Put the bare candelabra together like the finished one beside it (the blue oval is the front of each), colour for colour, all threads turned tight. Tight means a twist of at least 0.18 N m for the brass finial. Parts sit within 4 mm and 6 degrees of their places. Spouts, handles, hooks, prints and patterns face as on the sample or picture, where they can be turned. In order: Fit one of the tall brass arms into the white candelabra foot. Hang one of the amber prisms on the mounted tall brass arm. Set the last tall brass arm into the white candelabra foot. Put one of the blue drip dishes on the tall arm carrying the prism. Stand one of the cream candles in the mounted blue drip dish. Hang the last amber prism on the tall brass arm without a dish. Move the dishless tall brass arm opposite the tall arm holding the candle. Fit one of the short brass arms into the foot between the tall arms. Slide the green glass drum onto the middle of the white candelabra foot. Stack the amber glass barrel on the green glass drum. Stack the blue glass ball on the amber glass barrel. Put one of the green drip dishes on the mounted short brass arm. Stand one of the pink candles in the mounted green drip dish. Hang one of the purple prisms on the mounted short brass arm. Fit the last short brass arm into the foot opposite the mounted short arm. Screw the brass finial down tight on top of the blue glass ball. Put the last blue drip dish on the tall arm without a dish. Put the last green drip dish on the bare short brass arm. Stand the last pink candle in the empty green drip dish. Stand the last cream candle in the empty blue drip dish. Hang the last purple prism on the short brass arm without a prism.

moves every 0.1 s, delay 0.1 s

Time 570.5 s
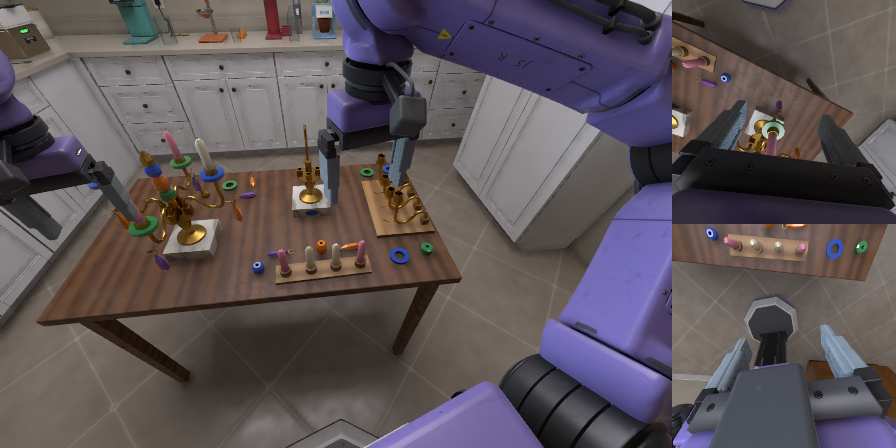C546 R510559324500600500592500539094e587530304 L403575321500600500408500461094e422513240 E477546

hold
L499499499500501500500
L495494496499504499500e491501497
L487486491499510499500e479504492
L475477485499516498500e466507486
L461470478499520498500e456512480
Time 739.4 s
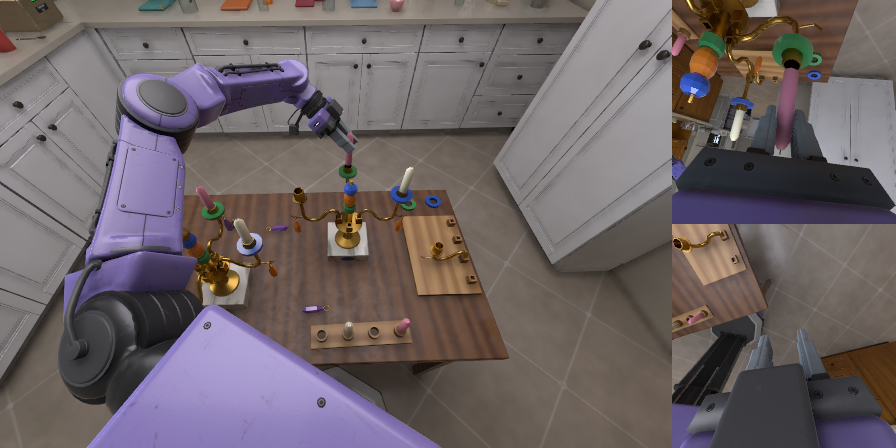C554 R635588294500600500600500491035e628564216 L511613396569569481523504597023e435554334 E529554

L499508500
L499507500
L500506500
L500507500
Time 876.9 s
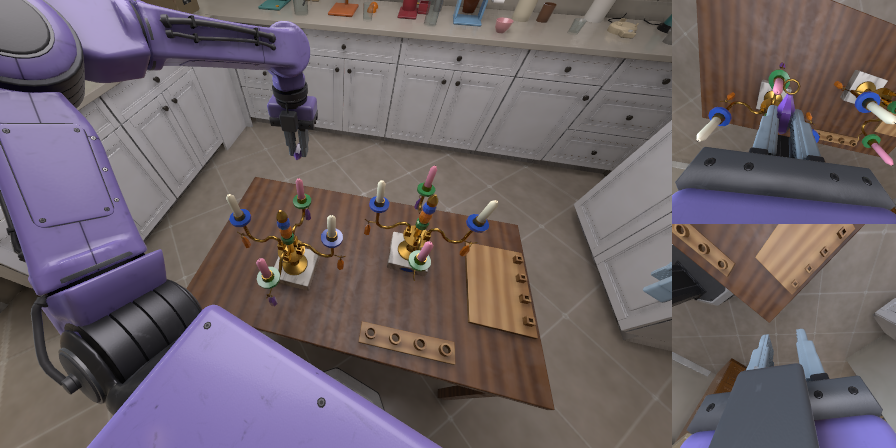C554 R635604293500600500576500565034e626551209 L476604378500600500599500485020e424527316 E529554

Le477537514
Le481537513
Le484536512
Le488534511
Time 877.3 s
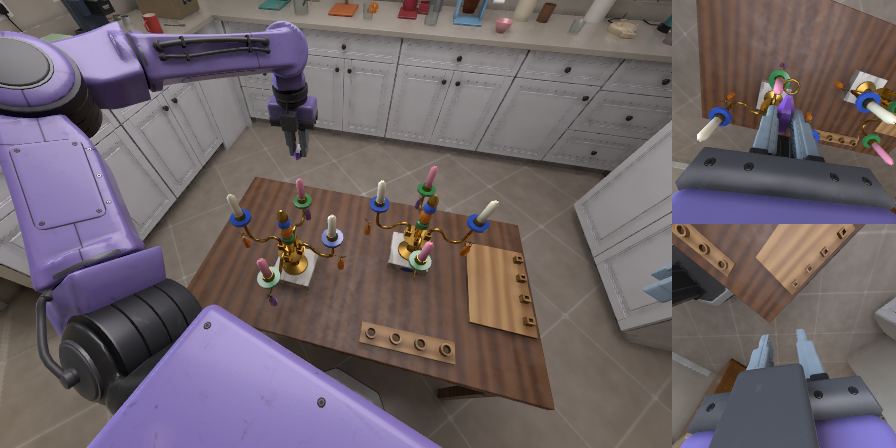C554 R635604293500600500576500565034e626551210 L477604378500600500599500485020e416539321 E529554

Le490534510
Le493532509
Le495527507
hold
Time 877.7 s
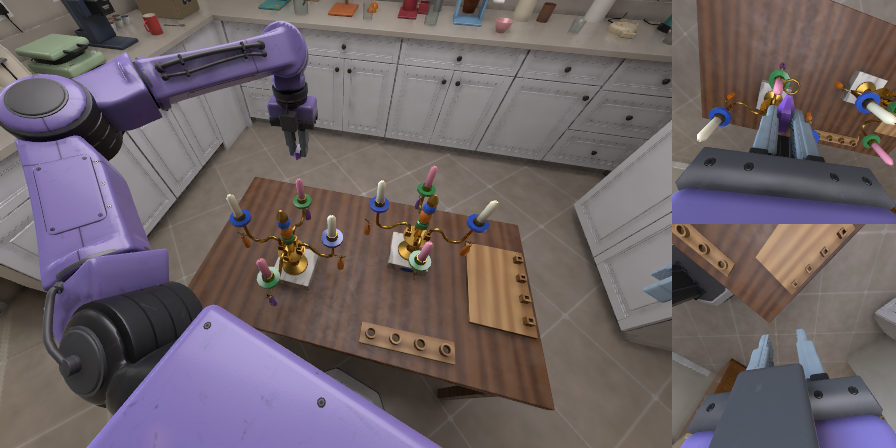C554 R635604293500600500576500565034e626551209 L476604378500600500599500485020e412551324 E529554

hold
hold
hold
hold
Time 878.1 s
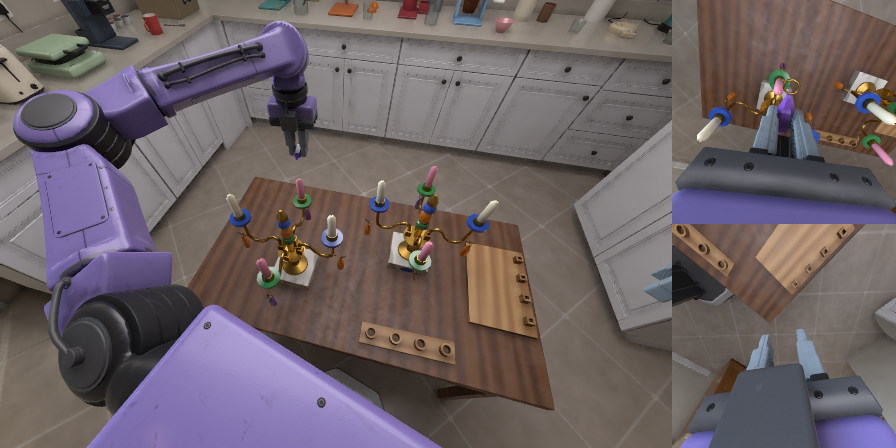C554 R635604293500600500576500565034e626551209 L476604378500600500599500485020e411555325 E529554

L508488504503500499500
L518478509508501497500e508494503
L537473514517501492500e509495504
L552477515524501488500e507499504
L559483513529500484500
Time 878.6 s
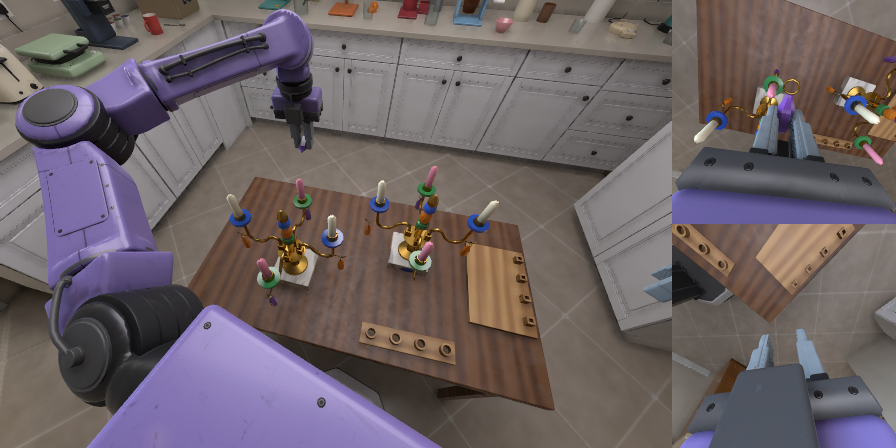C554 R635604293500600500576500565034e626551209 L482599381503600508599498485020e414553326 E529554

L559488510531500481500
L555492505532500479500
L552493500532500478500
L550493495532500478500
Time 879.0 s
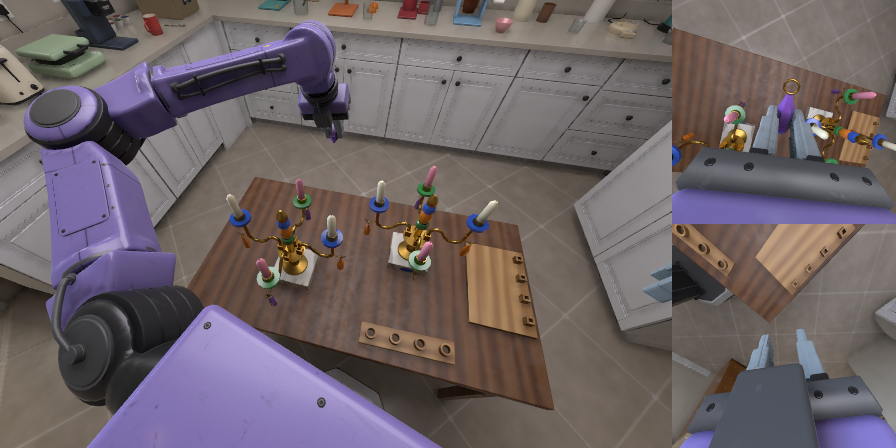C554 R635604293500600500576500565034e626551210 L501594385521589541597485482020e414554327 E529554

L549494491532499478500e501513504
L548495486532499478500
L548496481531499478500
L550497473531498479500
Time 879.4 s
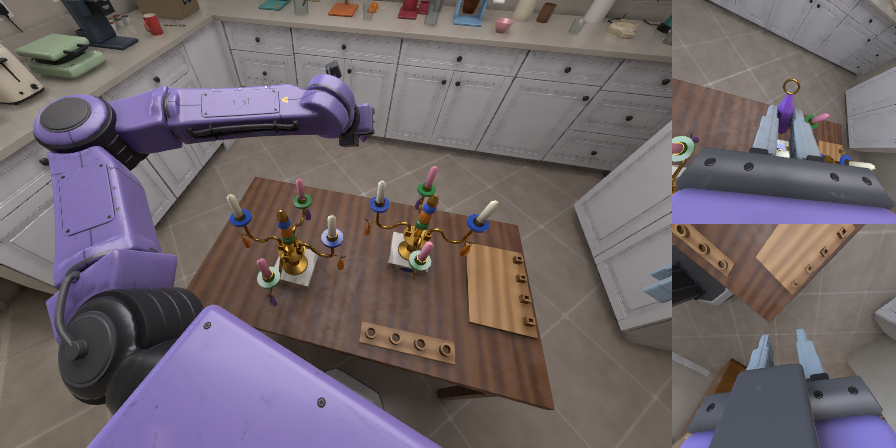C554 R635604293500600500576500565034e626551210 L517592383538560570592470476020e414558328 E529554

L553498464530497481500e549515522
L554501453526496485500e563519524
L553506444520496490500e575524520
L548513437511496499500e578521513
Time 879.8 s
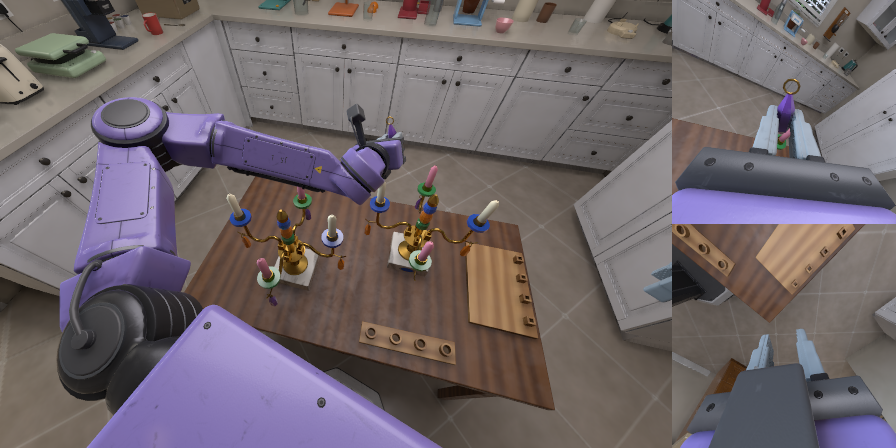C554 R635604293500600500576500565034e626551209 L535592373544525586586462467020e429562334 E529554

L540521432502496508500e575522506
L531528430494496516500e571522499
L523535429488497522500e567525493
L515542429485498524500e560525489
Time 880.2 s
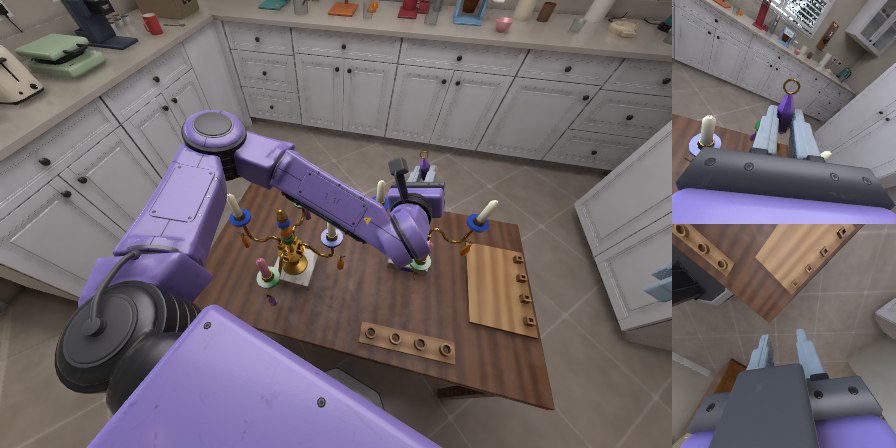C554 R635604293500600500576500565034e626551209 L549598351539521590589468469020e453569338 E529554

L508548432485499524500
L502555437488500521500e551503483
L497561444491500517500e549491481
L493568454494500513500e542500480
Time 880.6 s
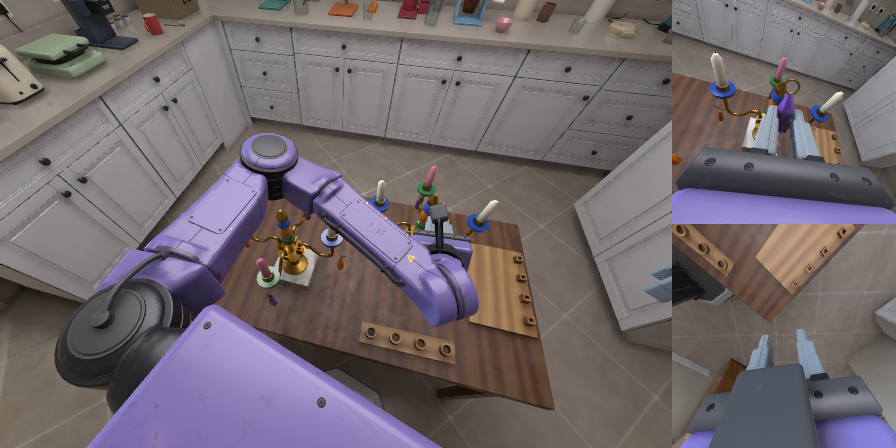C554 R635604293500600500576500565034e626551210 L553614328529545585596488474020e473576334 E529554

L490572464497500509500e533519481
L490576474e523535483
L492577482501501503500e518540483
L494576490e513541483
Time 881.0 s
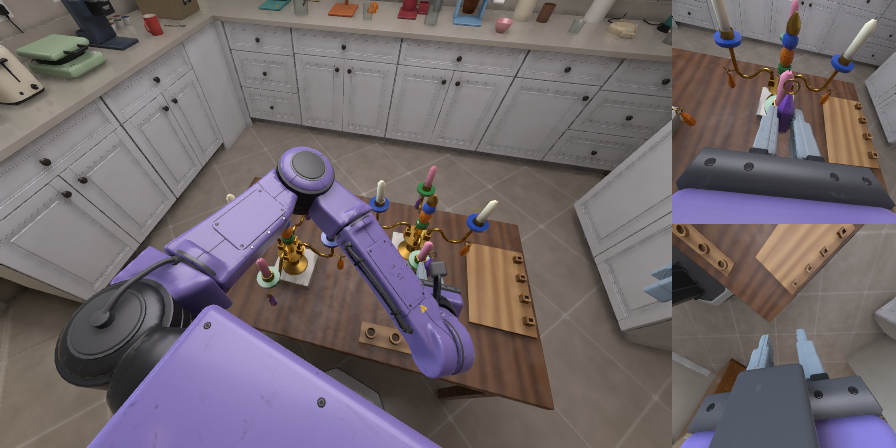C554 R635604293500600500576500565034e626551210 L551638314522551583597499474020e486580327 E529554

L496572496502501500500e510538483
L498560500e506531486
L499545502501501499500e505523488
L500527502
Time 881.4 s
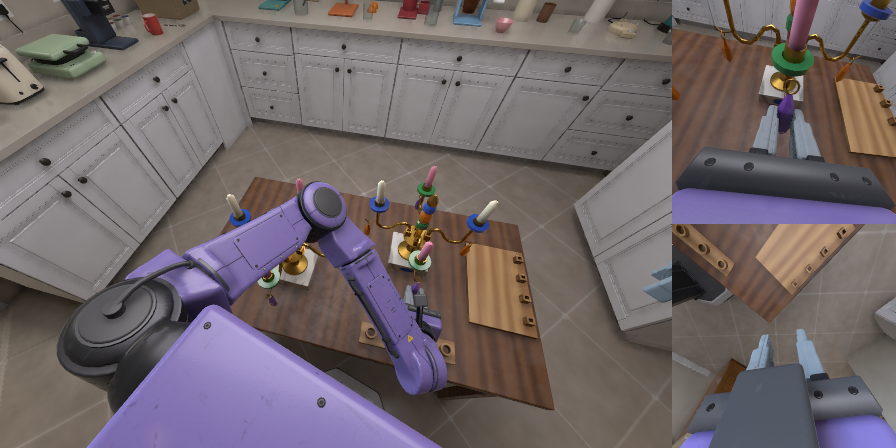C554 R635604293500600500576500565034e626551210 L550662312522549584597501474020e490593321 E529554

hold
hold
hold
hold
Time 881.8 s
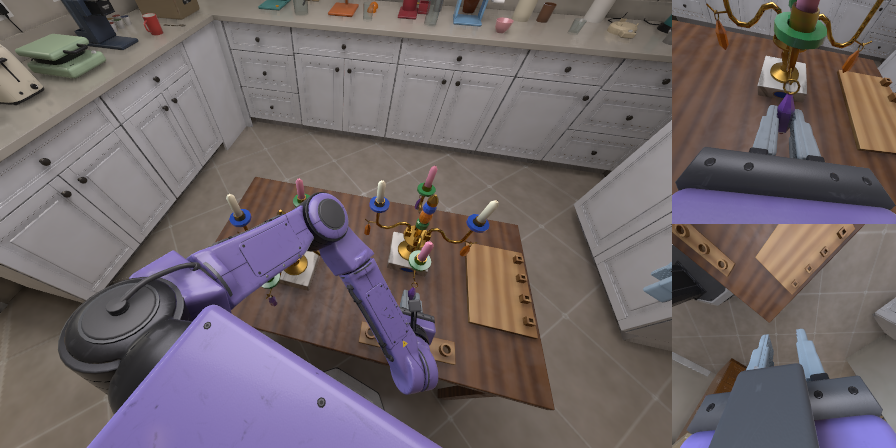C554 R635604293500600500576500565034e626551210 L550669312523549584596500473020e491596320 E529554

L502504505
L503508510
L504511513
L504511513
L504511512
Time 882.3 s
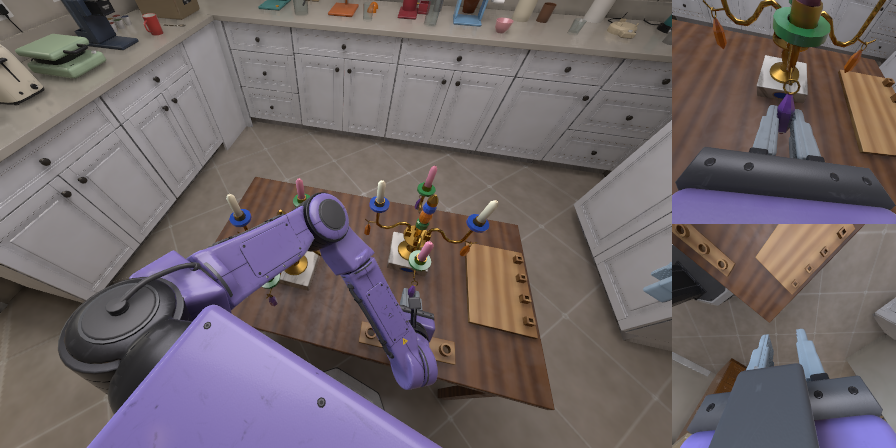C554 R635604293500600500576500565034e626551210 L551671315523549584596500474020e491596319 E529554

L503510511
L502510510e498504500
L502509509
L501507506
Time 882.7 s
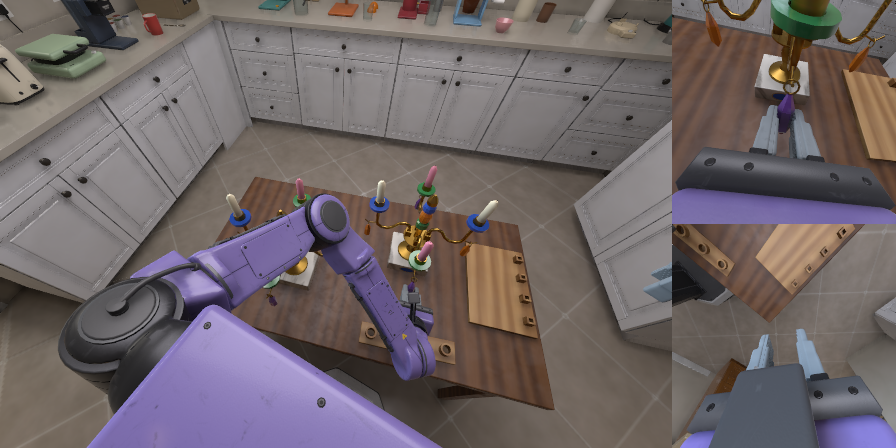C554 R635604293500600500576500565034e626551210 L552675319523549584596500473020e491596319 E529554

hold
hold
hold
L500500500500500501516
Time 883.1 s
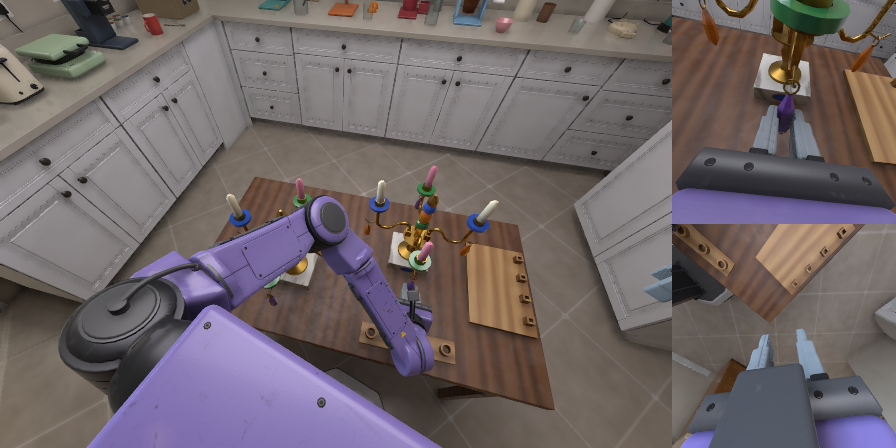C554 R635604293500600500576500565034e626551210 L552676320523549584596500473020e491597319 E529554

hold
hold
hold
L498498494
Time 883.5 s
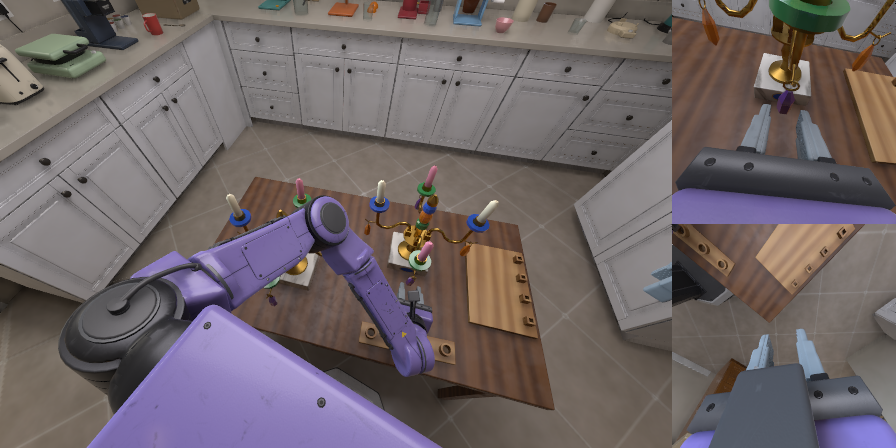C554 R635604293500600500576500565034e626551209 L552676320523549584596501473036e491597319 E529554

L495493483
L492489474500500500540
L492485471500500499540e500506497
L493479474500500500538
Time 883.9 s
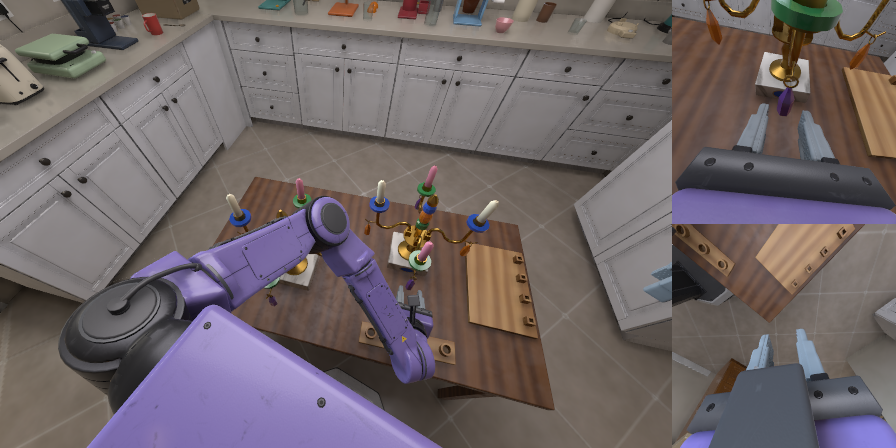C554 R635604293500600500576500565034e626551209 L551675316523549584596501473056e492597318 E529554

L494469479
L495459481e498490506
L495452480e505480504
L494458476e516470497
